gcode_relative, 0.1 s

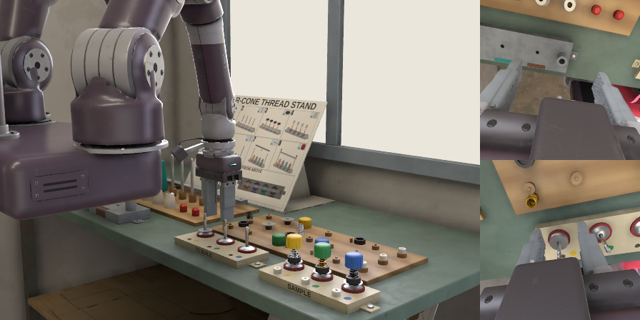R 404 32 61, -1 0 -100, 0 -100 0, 45. L 395 311 190, 0 0 -100, 0 -100 0, 94. Base. Camera -360 -944 385, 63 75 -17, 76 -65 -1

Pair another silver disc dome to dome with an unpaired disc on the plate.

T1 G91 G1 X20.3 Y-5.2 Z0.8
T2 G91 G1 X0.4 Y-0.1 Z-0.1
